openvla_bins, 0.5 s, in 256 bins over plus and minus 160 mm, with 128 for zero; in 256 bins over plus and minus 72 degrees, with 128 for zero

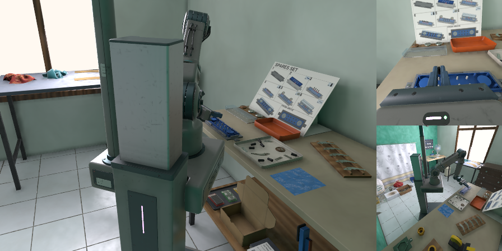R 151 -52 1309, 84 13 52, 44 37 -82, 7. Base. Camera 533, 2 -92 -40

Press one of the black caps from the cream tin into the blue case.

126 135 132 129 126 125 14 128 128 128
